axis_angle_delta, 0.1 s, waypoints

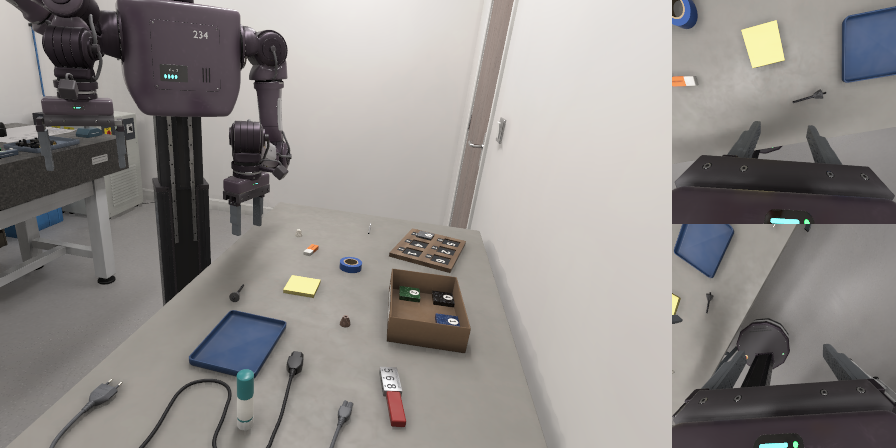R 377 -236 308, 0 0 -100, 0 -100 0, 110. L 402 75 153, 0 0 -100, 57 -82 0, 66. Base. Camera 1304 -189 530, -81 45 -36, 46 88 8

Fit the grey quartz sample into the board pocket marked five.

right position: -0.1 0.1 0.0; rotation: -0.59 -0.81 -0.01 0.1
left position: -0.1 0.1 0.0
base: 5.7 -0.9 0.4
